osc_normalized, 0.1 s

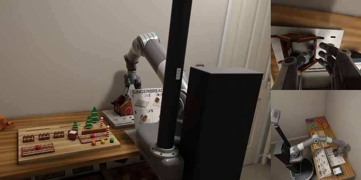R 772 -47 118, 1 -11 -99, 13 -99 11, 17, tips 0 -21 176, 30 19 178, 0 19 179, -30 19 178. Base. Camera -630 497 594, 90 -36 -26, -35 -93 7

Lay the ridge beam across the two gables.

[-0.009, 0.009, 0.090, 0.000, 0.000, 0.000, 0.78, 0.000, 0.000, 0.000, 0.000, 0.000, 0.000, 0.000, 0.000, 0.000, 0.000, 0.000, 0.000, 0.000, 0.000, 0.000]
